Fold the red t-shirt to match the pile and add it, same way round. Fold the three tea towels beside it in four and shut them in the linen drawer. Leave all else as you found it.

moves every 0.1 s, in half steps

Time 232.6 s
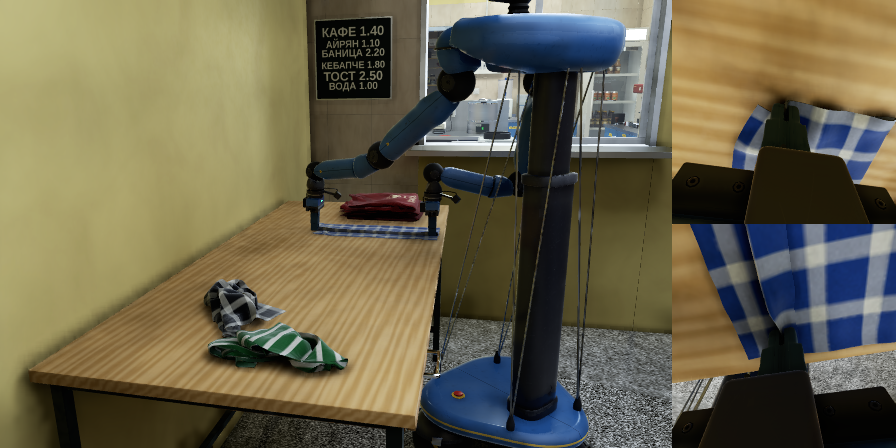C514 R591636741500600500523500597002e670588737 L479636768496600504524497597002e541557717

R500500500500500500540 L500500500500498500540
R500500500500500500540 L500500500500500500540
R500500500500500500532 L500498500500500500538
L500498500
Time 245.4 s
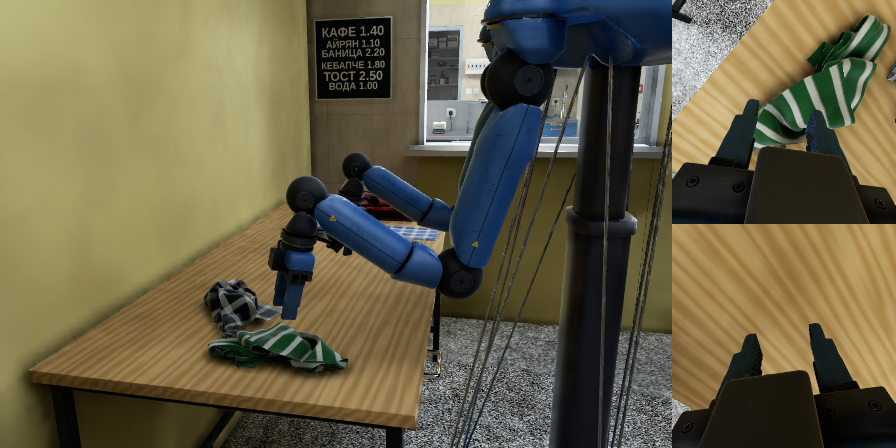C514 R501608598479598501427484566050e585586595 L476605493478598500464491593050e559586490

R430528438502492489500
R430530438501490487500
R434530444501490487500
R440530452502490489500
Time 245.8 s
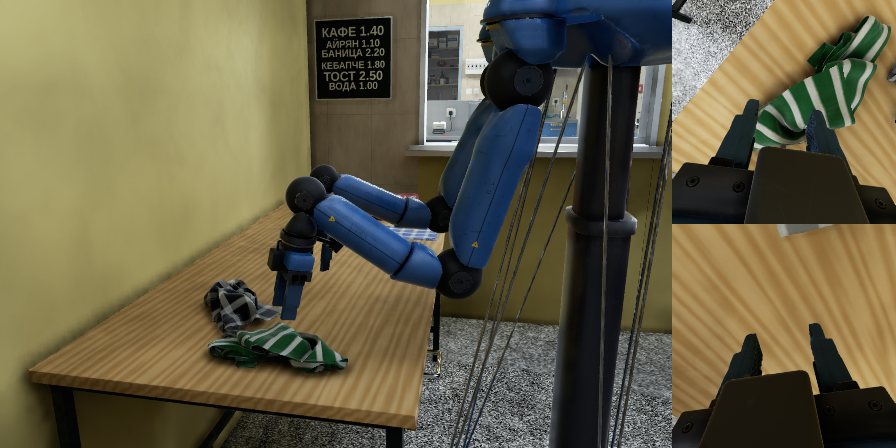C514 R486615585489599502421490561050e568580591 L476605493478598500464492593050e559586490

R443530460500492492500
R447530465498494492500
R450532469499496494500
R452532472499496496500
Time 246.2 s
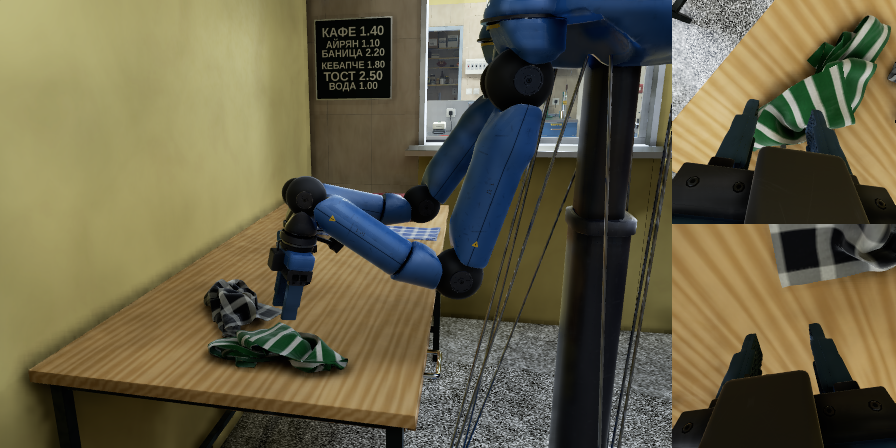C514 R474622577496600501418496557050e555572587 L476605493478598500464491593050e559586490

R455532475
R458530479500498498500
R461530484500496498500
R467528489498496499500
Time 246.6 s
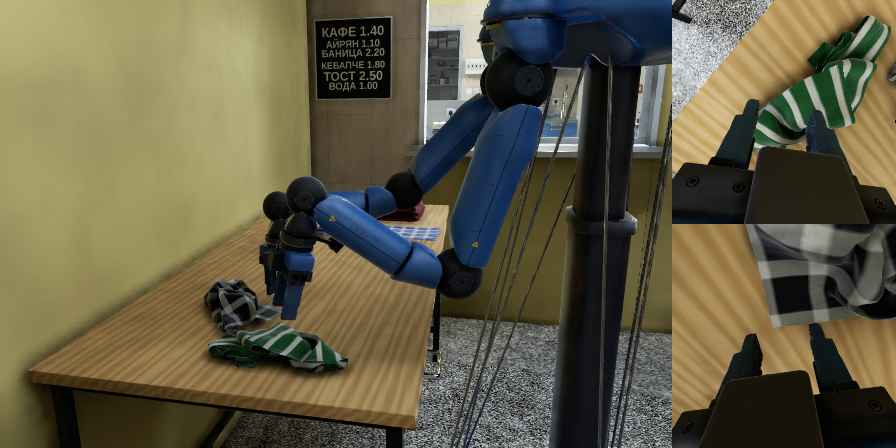C514 R464629572498600501416498555050e544562584 L476605493478598500464491593050e559586490

R478522495498498499500
R489512498
R496506499500500500500
hold
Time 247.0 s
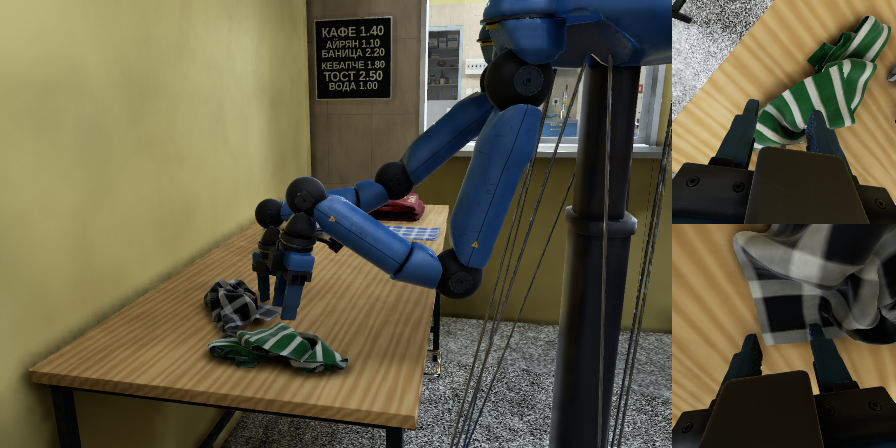C514 R461633571499600500416499554050e539557583 L476605493478598500464491593050e559586490

R500498500
hold
hold
hold
R502510500
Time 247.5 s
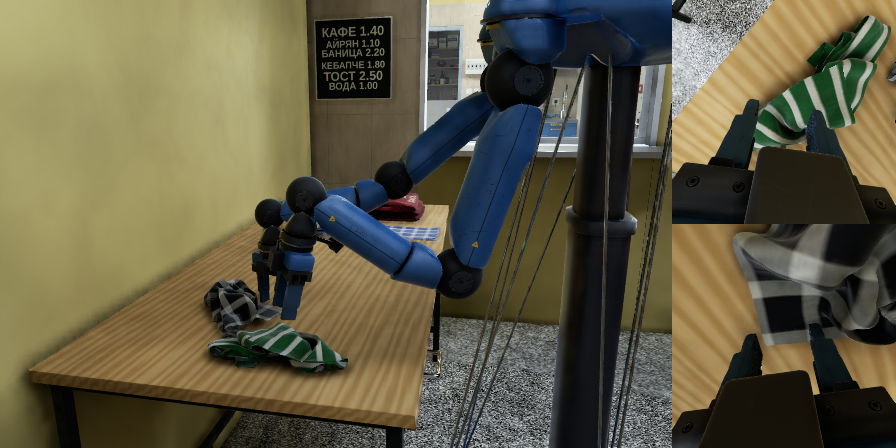C514 R461633571499600500416499554050e539557583 L476605493478598500464491593050e559586490

R502518500500502500500
R500520500500504500500
R500518500500504500500
R500516500
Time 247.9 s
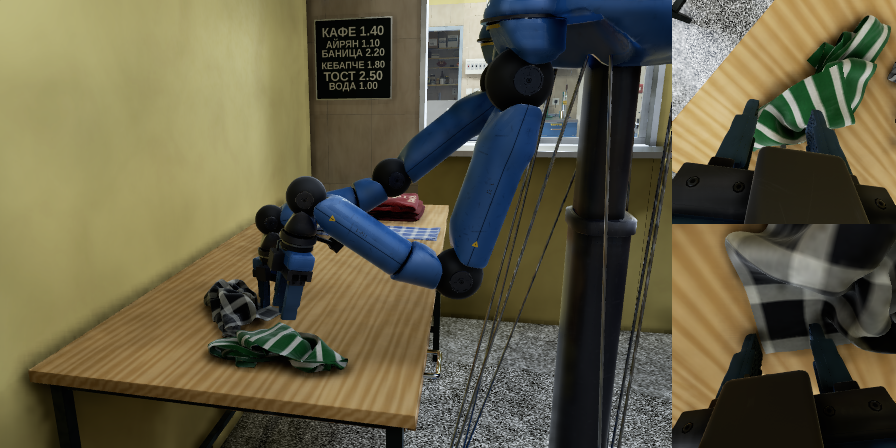C514 R461637571500600500417499556050e537555583 L476605493478598500464491593050e559586490

R500512500
R500506500
R502506500500500500497
hold
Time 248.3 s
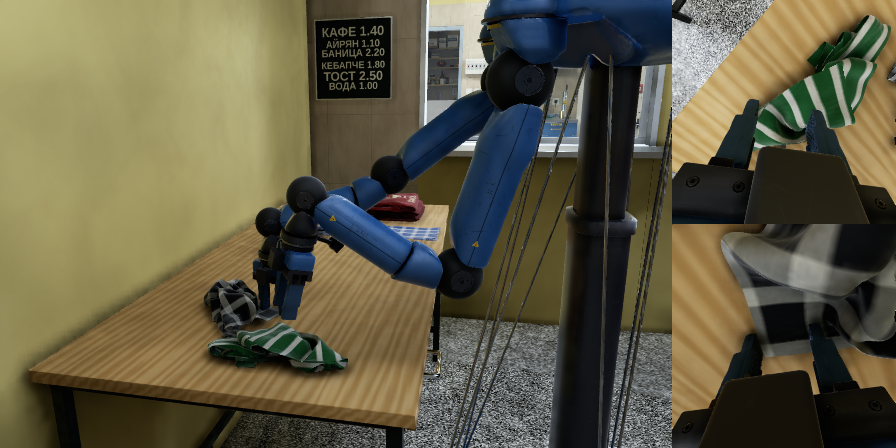C514 R461638571499600500417499556050e536553583 L476605493478597500464491593050e559586490

hold
hold
hold
hold
R502506500500500500497
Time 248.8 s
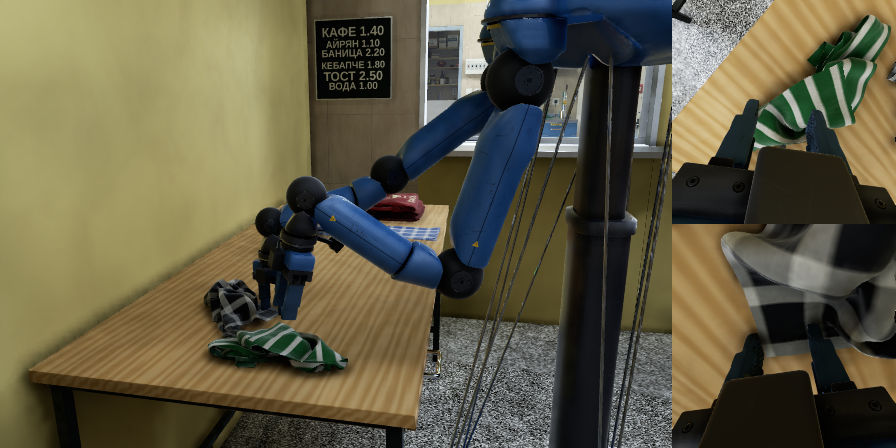C514 R461638571499600500417499556047e536553583 L476605493478598500464491593050e559586490

hold
R502506501500500500497
hold
R502506501500500500497
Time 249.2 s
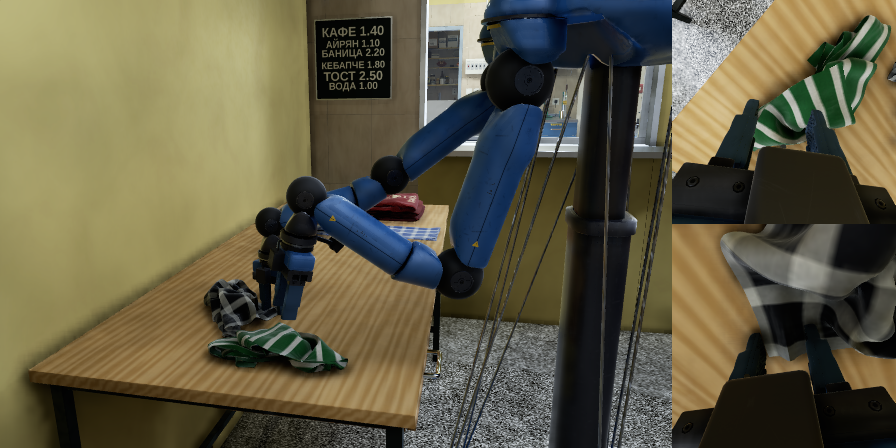C514 R461638571499600500417499556041e536553583 L476605493478598500464491593050e559586490

hold
R502506501500500500497
hold
R502506501502500500497
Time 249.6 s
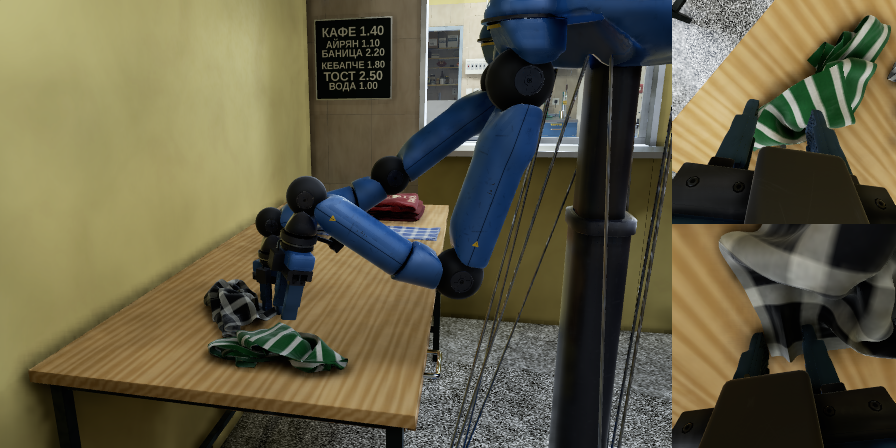C514 R461638571499600500417499556036e536554583 L476605493478598500464491593050e559586490

hold
R502506500500500498497
hold
R502506501500500500497
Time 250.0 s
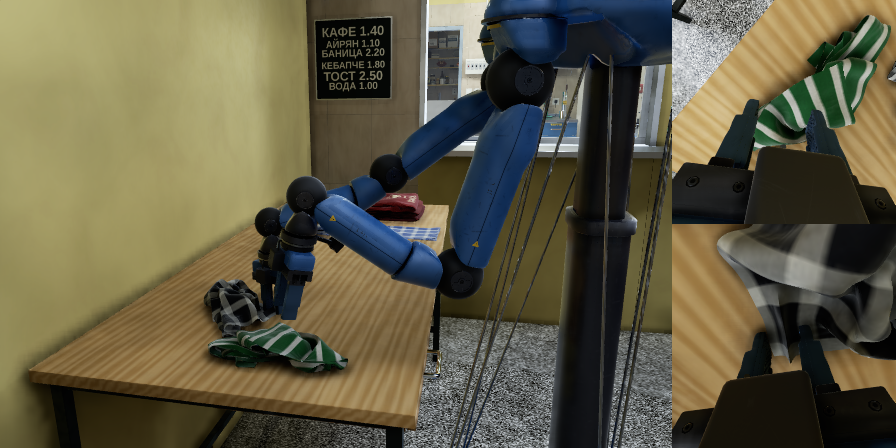C514 R461638571500600500417500556030e535552583 L476605493478597500464491593050e559586490

hold
R502506501500500500497
hold
R502506501500500500497
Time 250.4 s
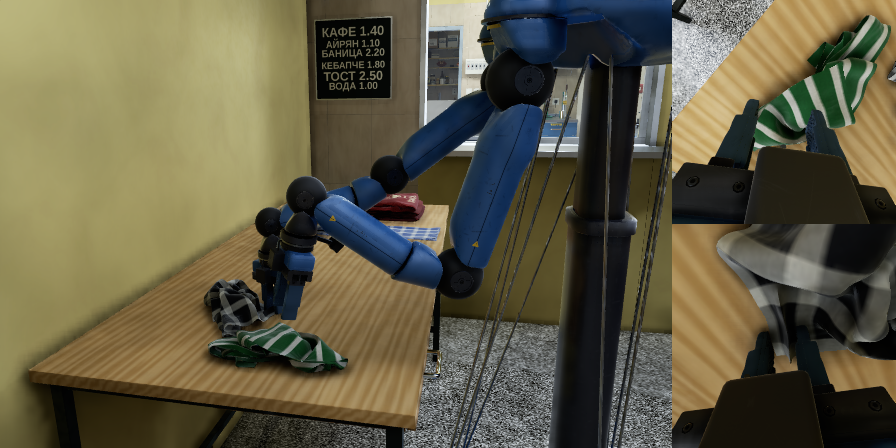C514 R461638571499600500417499556025e536553583 L476605493478598500464491593050e559586490

hold
R504506501500500498497
hold
R502506501500500500497
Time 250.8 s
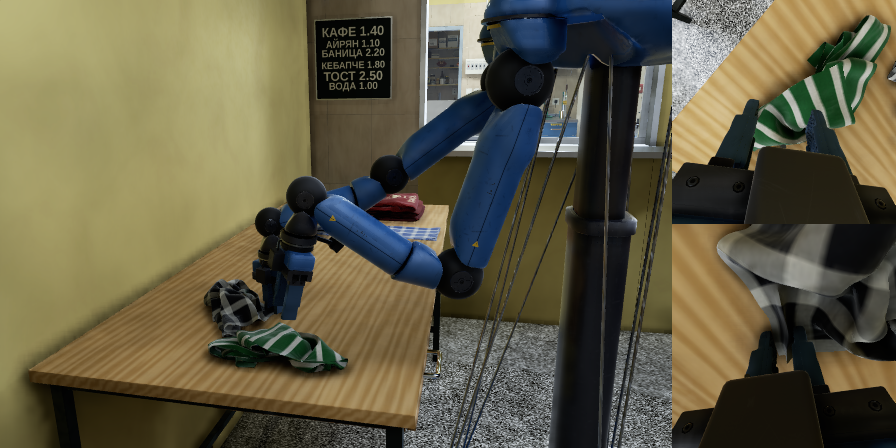C514 R461638571499600500417500556020e536553583 L476605493478598500464491593050e559586490

hold
R504506501502500500497
hold
R502506501500500498497
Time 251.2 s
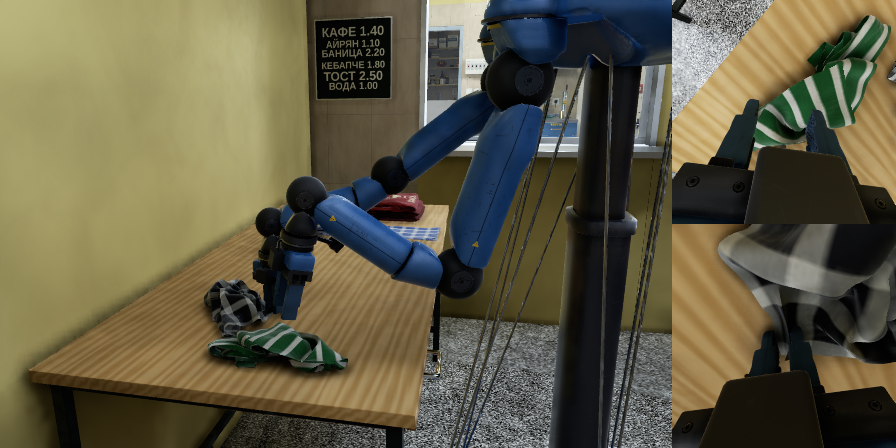C514 R461638571499600501417499556015e536553583 L476605493478598500464491593050e559586490

hold
R502506501500500500497
hold
R502506501500500500497
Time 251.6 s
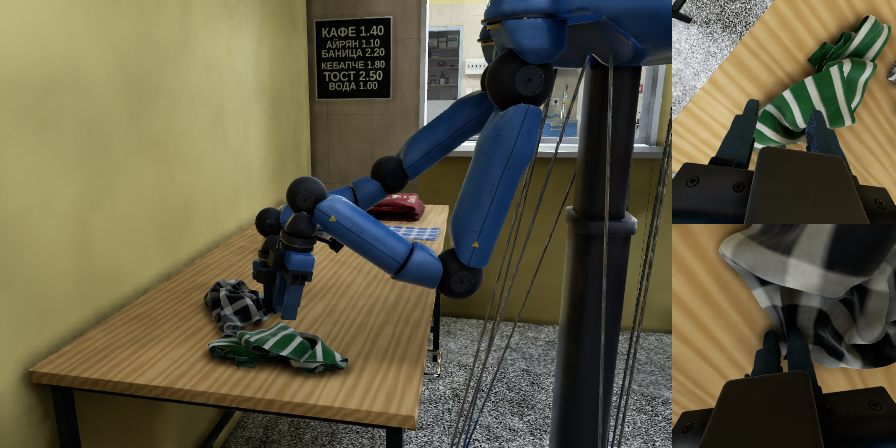C514 R461638571499600500417499556012e536553583 L476605493478598500464491593050e559586490

hold
hold
hold
R502500501500500500496
R505492503
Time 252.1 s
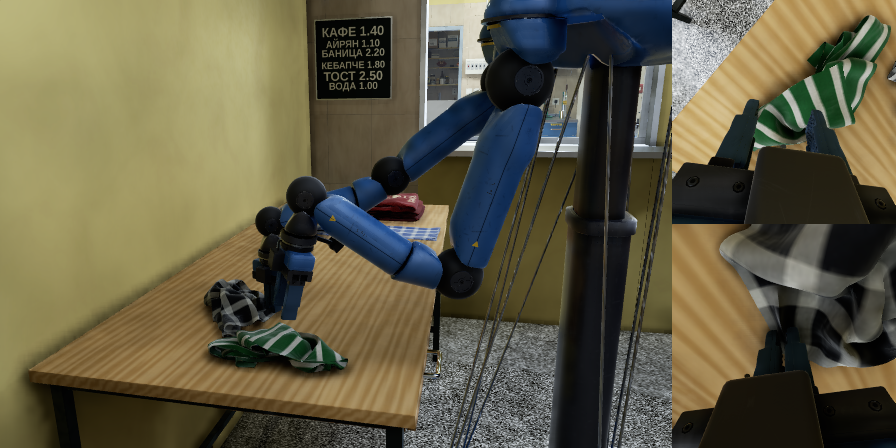C514 R461637571499600500417499556007e536554583 L476605493478598500464491593050e559586490

R511480504500502500497
R516466507499502502500
R525460509499502502497
R531458511499504502500
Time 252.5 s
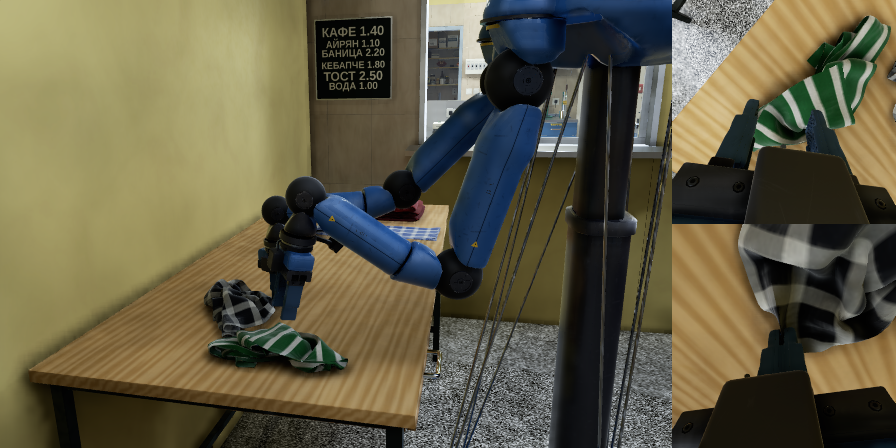C514 R465630572497600499418498557002e544563585 L476605493478598500464491593050e559586490

R540456515499510504500
R550454519499514504500
R561454525499516504500
R572456526499516502500
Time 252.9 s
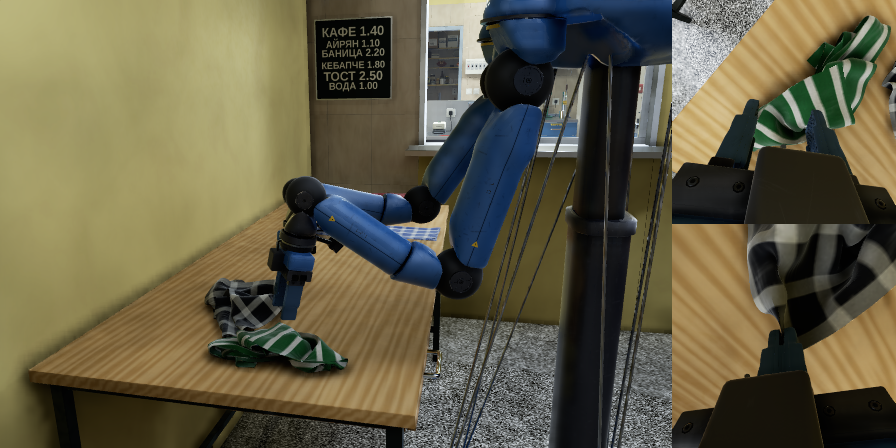C514 R476620577493600499425495566002e557573588 L476605493478598500464491593050e559586490

R581460529499516502500
R583466532499516504500
R583478532499514504500
R582488528499514502500
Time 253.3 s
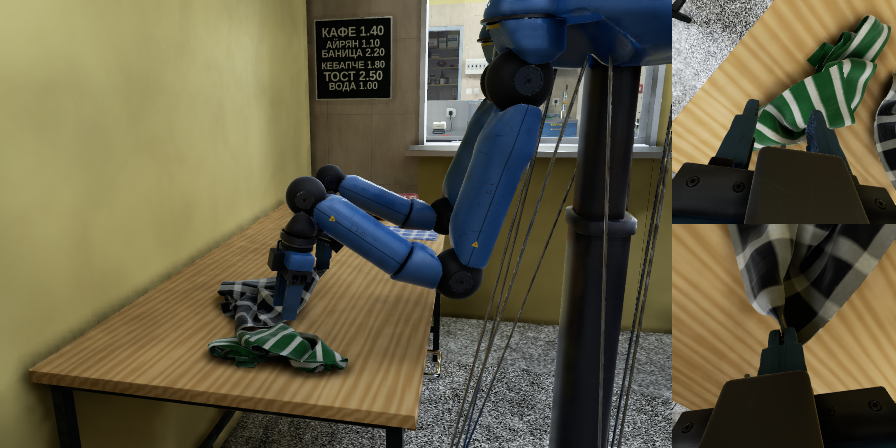C514 R494614583489599499433494574002e573582591 L476605493478598500464491593050e559586490

R581494529499514504500
R579498529499512504500
R578500527499510504500
R578500527499510506500
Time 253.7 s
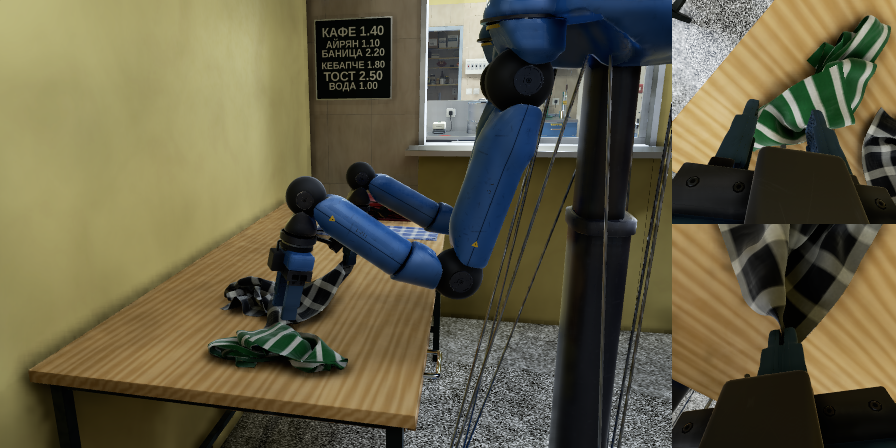C514 R512613589485599499440492579002e591588594 L476605493478598500464491593050e559586490

R578500527499510506500
R573500524501510504500
R554500518501508504500
R533502511
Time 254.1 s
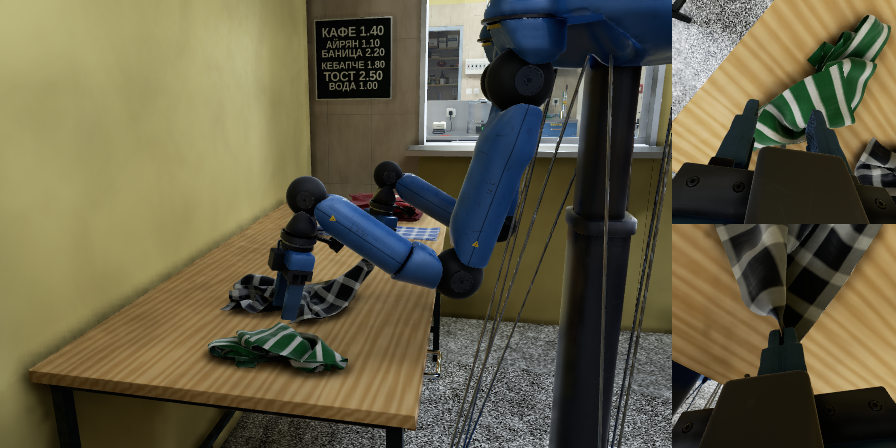C514 R526613594481598500445490583002e608589595 L476605493478598500464491593050e559586490

R516502507500502500500
hold
hold
hold
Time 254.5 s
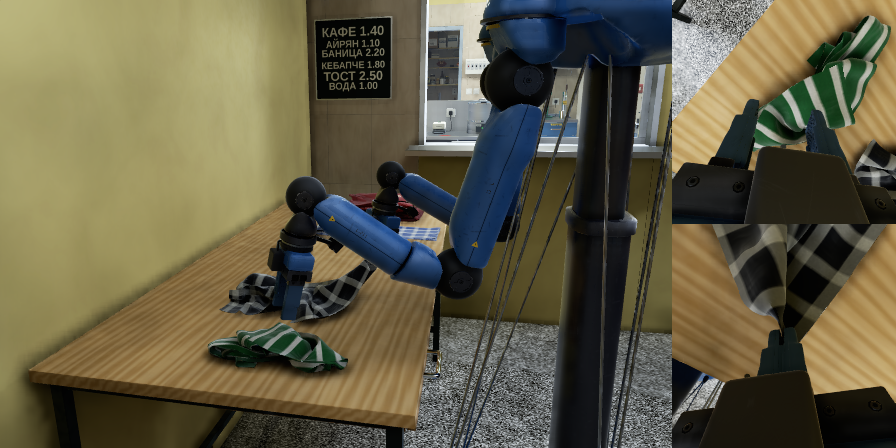C514 R527613595481598500446490583002e610589595 L476605493478598500464491593050e559586490

hold
hold
L500500516500504500500
L498502537500510498500
L499504568499516496500
